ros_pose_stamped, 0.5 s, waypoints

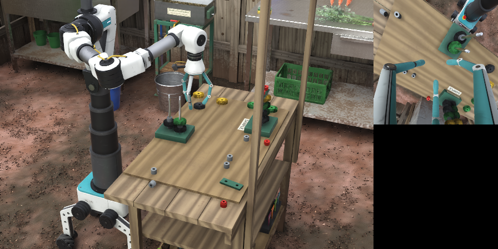R 564 -147 223, -1 0 -100, -4 100 0, 68, tips 0 -40 199, 35 20 199, -35 21 199. Base. Camera 1331 -1991 1290, -34 79 -51, 92 40 0
pose: {position: {x: 0.5638, y: -0.1467, z: 0.2232}, orientation: {x: 0.022, y: -1.000, z: -0.001, w: 0.003}}
gripper: {position: 0.0680}
thumb: {thumb_x: 0.0000, thumb_y: -0.0403, thumb_z: 0.1990}
index: {index_x: 0.0347, index_y: 0.0202, index_z: 0.1991}
middle: {middle_x: -0.0351, middle_y: 0.0206, middle_z: 0.1990}
base: {forward: 0.0000, left: 0.0000, turn_left: 0.000}

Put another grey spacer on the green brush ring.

pose: {position: {x: 0.7153, y: -0.2305, z: 0.1064}, orientation: {x: 0.022, y: -1.000, z: 0.002, w: -0.001}}
thumb: {thumb_x: 0.0000, thumb_y: -0.0405, thumb_z: 0.1990}
index: {index_x: 0.0343, index_y: 0.0196, index_z: 0.1991}
middle: {middle_x: -0.0354, middle_y: 0.0209, middle_z: 0.1990}
base: {forward: 0.0001, left: 0.0001, turn_left: 0.000}
